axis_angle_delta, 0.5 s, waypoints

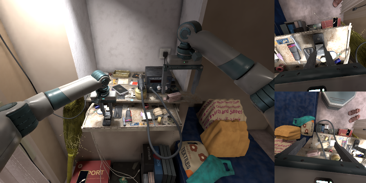R 693 -205 241, 0 0 -100, 0 100 0, 128. L 778 161 31, 17 0 -99, 0 100 0, 32. Camera 146 -2 600, 84 -2 -55, -2 -100 0

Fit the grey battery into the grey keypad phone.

right position: 0.0 0.0 0.0; rotation: -0.06 -0.99 0.14 0.1
left position: 0.0 0.0 -0.8; gripper: 2.6
